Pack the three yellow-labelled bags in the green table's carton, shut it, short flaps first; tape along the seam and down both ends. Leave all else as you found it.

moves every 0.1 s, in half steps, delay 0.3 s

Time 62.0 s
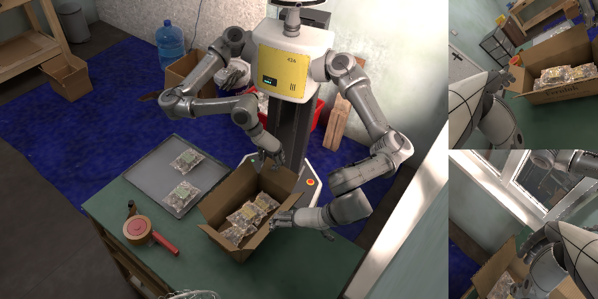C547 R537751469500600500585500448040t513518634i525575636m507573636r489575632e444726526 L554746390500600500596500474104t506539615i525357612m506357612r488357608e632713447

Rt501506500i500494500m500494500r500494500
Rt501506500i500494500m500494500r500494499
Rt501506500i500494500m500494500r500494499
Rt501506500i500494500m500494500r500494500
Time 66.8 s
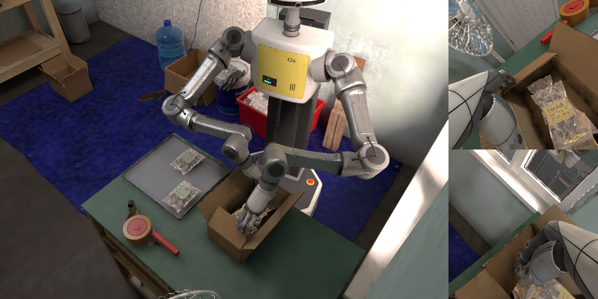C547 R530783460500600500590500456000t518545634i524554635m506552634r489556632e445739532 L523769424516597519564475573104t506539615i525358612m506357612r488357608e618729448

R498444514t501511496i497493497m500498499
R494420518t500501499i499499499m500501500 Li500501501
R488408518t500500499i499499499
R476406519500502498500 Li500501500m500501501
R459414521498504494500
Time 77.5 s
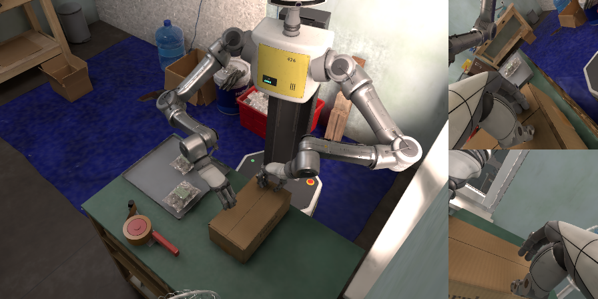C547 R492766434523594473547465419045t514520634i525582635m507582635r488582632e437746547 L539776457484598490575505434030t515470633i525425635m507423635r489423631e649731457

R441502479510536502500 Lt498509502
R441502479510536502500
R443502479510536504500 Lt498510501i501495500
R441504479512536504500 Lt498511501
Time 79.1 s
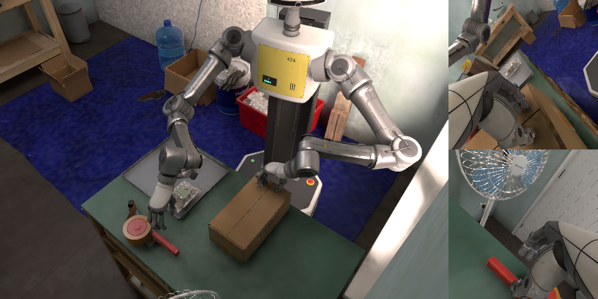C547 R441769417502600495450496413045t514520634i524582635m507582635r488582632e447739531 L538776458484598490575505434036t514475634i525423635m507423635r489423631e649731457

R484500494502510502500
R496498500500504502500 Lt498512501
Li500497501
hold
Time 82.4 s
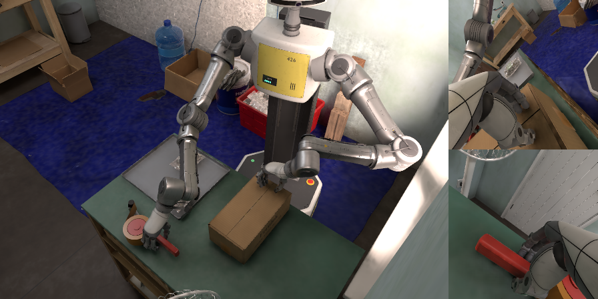C547 R432801414500600500436500423036t514525634i524578635m507577635r489577632e462742522 L539775458484598490575505434037t514476634i525423636m507423635r489423631e649731457

Rt500500499i500495500m500495500r500494500
Rt500499500i500495500m500495500r500494500 Li500501500
Ri500495500m500495500r500494500 Li500501499
Ri500495500m500495500r500494500 Lt499506500
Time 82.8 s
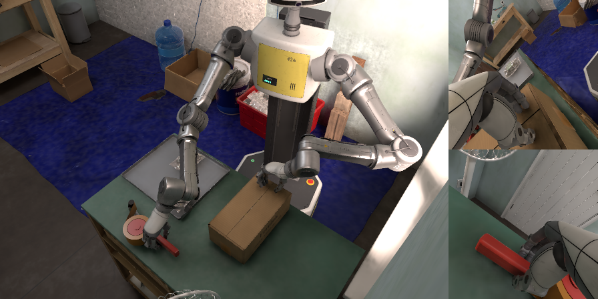C547 R432801414500600500436500423026t515529634i524572635m507571635r489570632e462742522 L539775458484598490575505434037t514476635i525423636m507423635r489423631e649731457

Ri500495500m500495500r500499499
Ri500495500m500495500 Lt499505500
Ri500494500m500499500
Rt502517496i499493497m500497498r500498499
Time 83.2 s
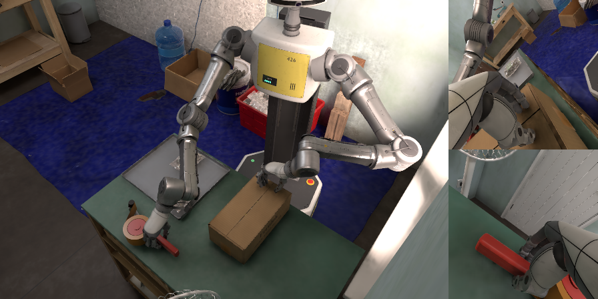C547 R432801414500600500436500423021t515528634i524566636m507565635r489564632e462742522 L539775458484598490575505434037t514476635i525423635m507423635r489423631e649731457

Rt504532489i498486493m499493496r500497499 Li500502500
Rt505543482i497481490m499489495r500496499 Lt499504501
Rt505540483i497479490r500496499
Rt505539483m500488494
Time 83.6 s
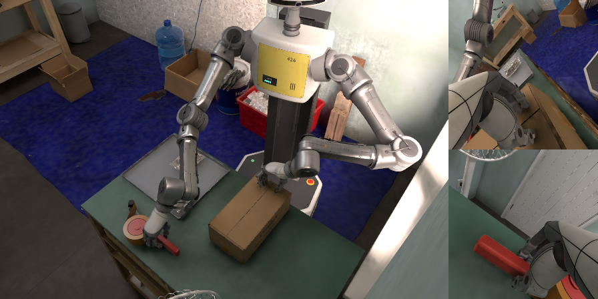C547 R432801414500600500436500423018t515527635i525562636m507563635r489564631e462742522 L539776458484598490575505434037t514476634i525423635m507423635r489423631e649731457

Rt505539483r500495498 Lt499503501
Rt505540483
Rt505540483m499489495 Li499503501
Rt505540483 Li499503500
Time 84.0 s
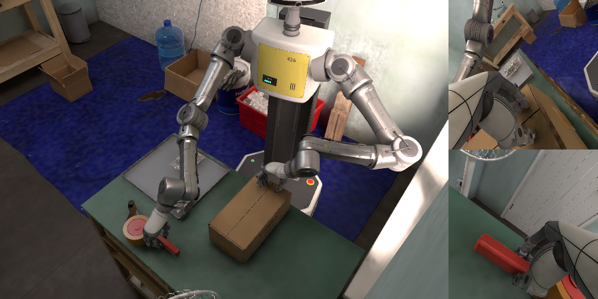C547 R432801414500600500436500423015t515530634i529561635m507563635r488563631e462742522 L539776458484598490575505434037t514476634i525423635m507423635r489423631e649731457

R498490504496498496500t505540483
R494472506490498488500t505540483i491480491
R488456512486500480500t505540482i491479490 Li500503500
R484444516481500474500t505539483m499488494 Lt499503500
R480436516477500473500t505538484
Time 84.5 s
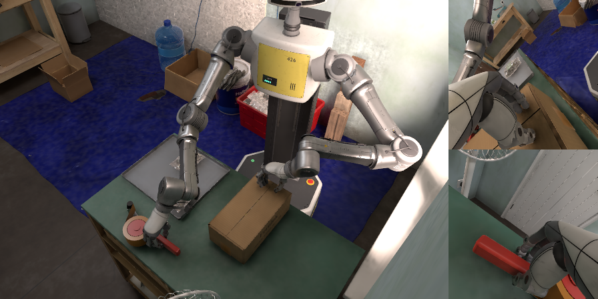C547 R432800414502600498436500423016t515530634i530561635m507563635r488564631e459743524 L539775458484598490575505434036t514475634i524423636m507423635r489423631e649731457

R476436519477500475500t505538483e449502545
R475440523477500475500t505539483i490478489e453502545 Li501502499
R473442525477500473500t506539483i489478489r501493497e461502543
R469446527477500473500t506539483e465502541
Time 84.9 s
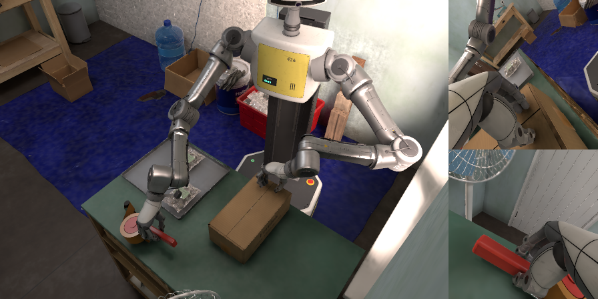C547 R430790416518597486436500423015t515531634i532561635m507563636r488565631e450745531 L539776458484598490575505434036t514476634i524424636m507423635r489423631e649731457

R469448527477500473500t505538484i498477490 Li500501500
R465450527477498475500t505538483i496477489r500496499
R463454531479498475500t505539483i495477489 Lt500502500
R461456533479500475500t506539484i494476489 Li500500501
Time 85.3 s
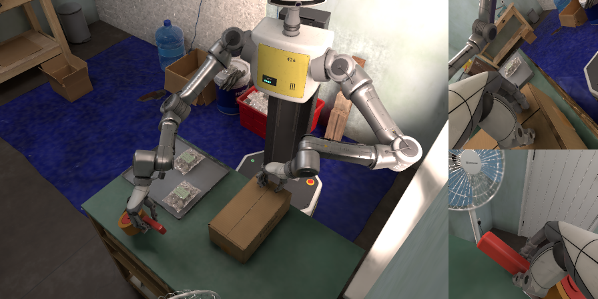C547 R425777420536588470436500423016t515531634i525563635m506563635r489563630e441746542 L539776458484598490575505435036t514476634i525425635m507423635r489423631e649731457

R459460535477500475500t506538484r500494498 Li500499500
R461462533477500473500t506538484i497477489
R465464531479500473500t505538484 Lt500501501
R488458510477500475500t505538484
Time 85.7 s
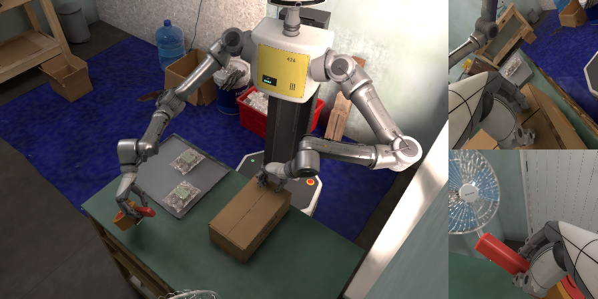C547 R417767426552574457437500423016t515531634i524563635m506563636r489563631e435746551 L539776458484598490575505434036t514476634i525425635m507423635r489423631e649731457

R525448479475500475500t505538484i497476489
R555440457473498475500t505539483
R563436450473498475500t505539483 Li500498501
R567440450473500477500t505539483i500477490
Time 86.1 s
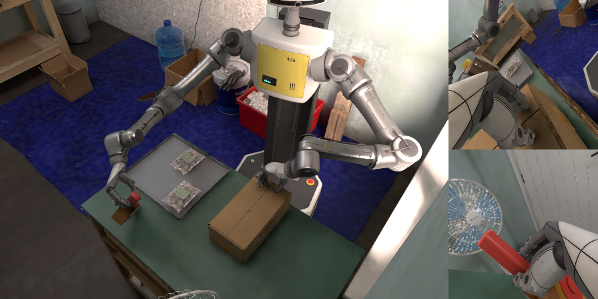C547 R411758431565553446436500423016t515531634i525563635m506563635r490562631e433748557 L539776458485598489575505434036t514476634i525425635m507423635r489423631e649731457

R571448448475500477500t505539484
R579462446480500480500t505539483
R587476444484500484500t505539483i504477490
R591488444490500490500t504539483
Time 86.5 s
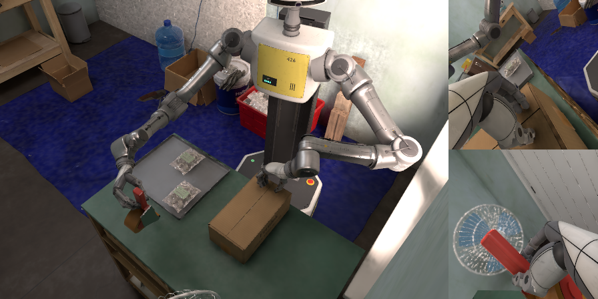C547 R426743419574525438437496423016t515531634i518563635m506562635r489561630e442752548 L539776458485598489575505434035t514475634i525424635m507423635r489423631e649731457

R593496446492500492500t504539484r499498500 Li500498501
R593500446494500494500t504539484
R593502446494500494500t504539484 Li500498500
R591500448494500494500t503539483i503476489r500497499
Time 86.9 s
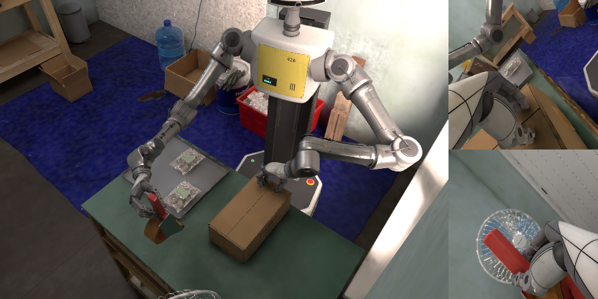C547 R442739407576511437437494423016t515531634i518563635m506562635r489560630e450755541 L539776458485598489575505434035t514475634i525424635m507423635r489423631e649731457

R589502450494500494500t503539483
R577500456494500496500t503539483i501476489 Li500498500
R561500466496502496500t503540483i494481491r500494498
R538500481t503540483r500493497
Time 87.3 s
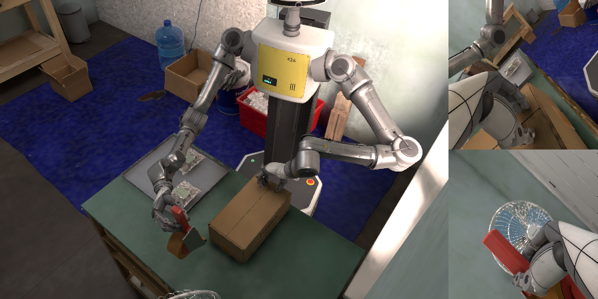C547 R462739395577504437437494423016t515531634i520564635m506562635r488560630e463756531 L539776458485598489575505434035t514475634i525424635m507423635r489423631e649731457

R516498494t503540483i499478490m500490496r500496499
R502496502t503540483
Rt503540483i495480491r500495498
Rt503540483r500494497 Lt499503501
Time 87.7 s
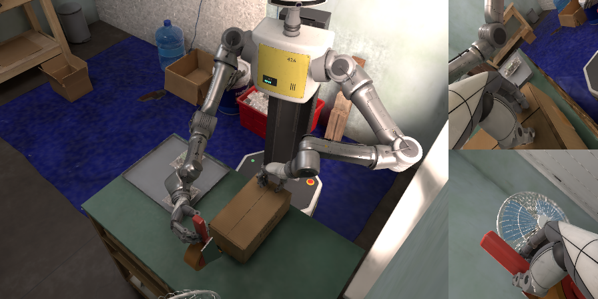C547 R476739386577500436436493423016t515530634i526562635m506562635r488561631e472754524 L539776457484598489575505434035t515474634i525423635m507423635r489423631e649731457

Rt503540483r501493497 Li500499501
Rt503539483i498478490r501496498
R498494506t503540483
Rt503540483 Lt499504500
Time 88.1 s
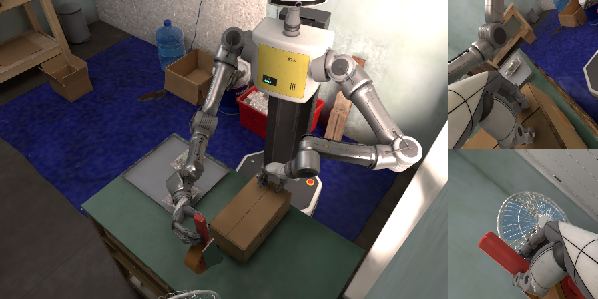C547 R476739386577500436436493423016t515530634i523563635m507562635r488560631e472754524 L539776457485598489575505434035t514474634i525423635m507423635r489423631e649731457

Rt502540483i502477490r500498499
R500496504t502540483r500499500
Rt502540483
R504496506498498500500t502541483i491485493r500494497
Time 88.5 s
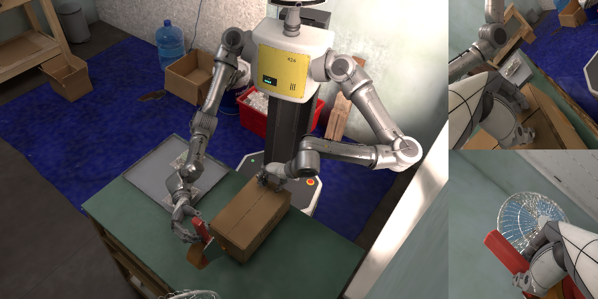C547 R476739387577500436436493423016t515530634i518563635m506561635r489558630e472755524 L539776457484598489575505434035t514474634i525424636m507423635r489423631e649731457

R517494522492498506500t503541482i490487494r500492497 Li500498500
R531492537486498510500t503541482i492484493r500493497
R541490547484498512500t503540483i496479491r500496498e503542534
R541490547484498512500t503539483i496477490m499490495r500497499
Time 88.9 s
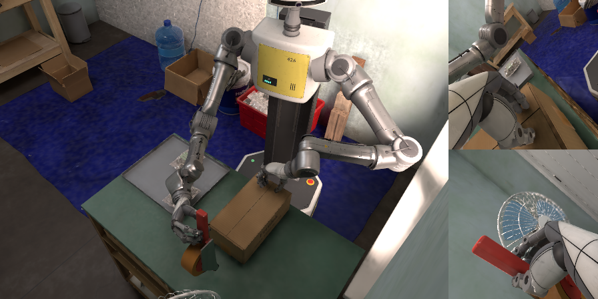C547 R476739387577500436437493423015t515529634i530560634m507562635r489563631e472755524 L539776457484598490575505434035t514475634i525424636m507423635r489423631e649731457

R529492535494498502500t503539483
R515494524508498492500t502539483
R504496516516498488500t502539483i503477490
R500498512518500484500t502539483e512504500 Lt499504501
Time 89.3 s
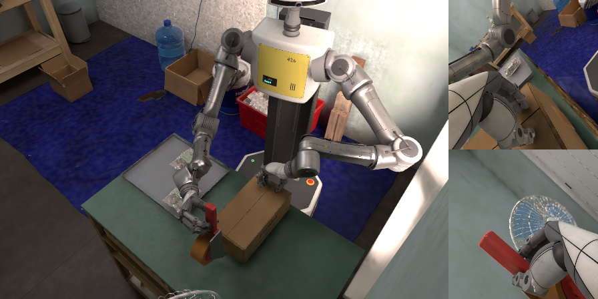C547 R484738395578501437438480424016t515530634i523564635m507562635r489560630e474764531 L539776458484598489575505434035t514475634i525424635m507423635r489423631e649731457

R498498510520500482500t502539483i501478490e500500500 Li500498501
R496498508522500483500t502540483i494482492r500494498e494496498
R496498508522500483500t502540483i492484493r500493497e486494498
R496498508520500484500t502541483e482492500
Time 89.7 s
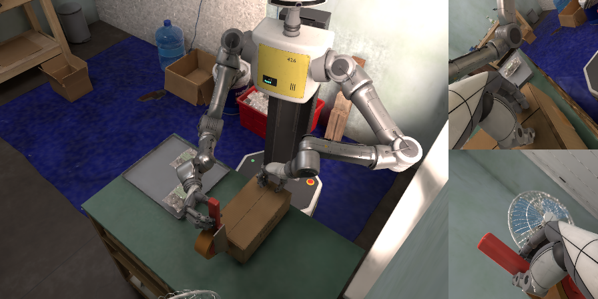C547 R485738399578500437437492422016t515530634i528562635m507562635r489562631e479768533 L539776457484598490575505434035t514475634i525423635m507423635r489423631e649731457

R498498510520500484500t502540483r500490496e478490501
R498498510522500483500t503540483m499488494r500489495e476488501
R498498510520498486500t503540483i495485493e478488499
R498498508516498488500t503540483i496486494e482490498
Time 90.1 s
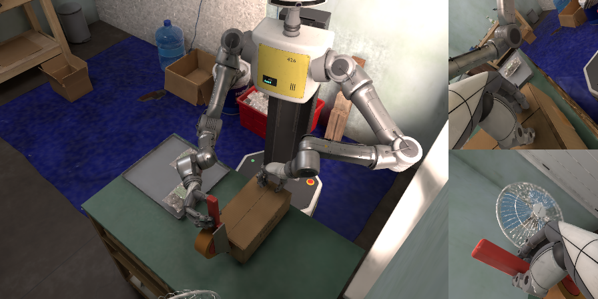C547 R485738400578500437437511423016t515529634i527560635m507563636r489566632e477767534 L539776458484598490575505434035t514475634i525424636m507423635r489423631e649731457

Rt503540483m499486493e490492496
Rt503540483r499485494 Li500497500
Rt503540483i496487494
Rt503540483i496487494
